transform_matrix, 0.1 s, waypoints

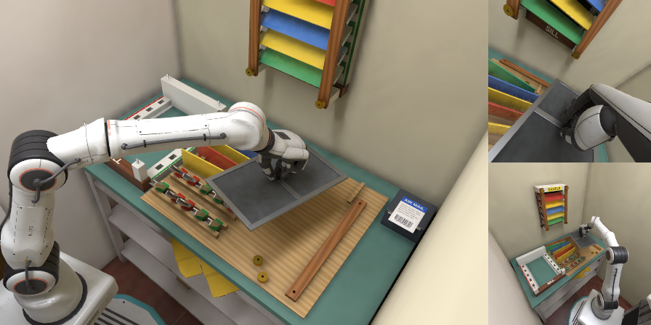R 543 -453 211, 1 -1 -100, 88 -48 1, 6, tips 23 52 176, 35 79 178, 9 80 178, -15 61 79, -31 59 72. Base. Camera -186 -677 1034, 64 28 -72, 42 -91 2
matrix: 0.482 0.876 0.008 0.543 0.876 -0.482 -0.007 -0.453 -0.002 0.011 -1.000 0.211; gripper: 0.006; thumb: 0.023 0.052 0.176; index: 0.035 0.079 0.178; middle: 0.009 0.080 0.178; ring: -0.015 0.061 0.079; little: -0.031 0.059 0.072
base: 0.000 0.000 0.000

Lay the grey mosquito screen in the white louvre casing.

matrix: 0.468 0.884 -0.003 0.531 0.884 -0.468 -0.002 -0.353 -0.003 -0.002 -1.000 0.221; gripper: 0.000; thumb: 0.024 0.078 0.166; index: 0.031 0.067 0.173; middle: 0.008 0.068 0.172; little: -0.030 0.058 0.073
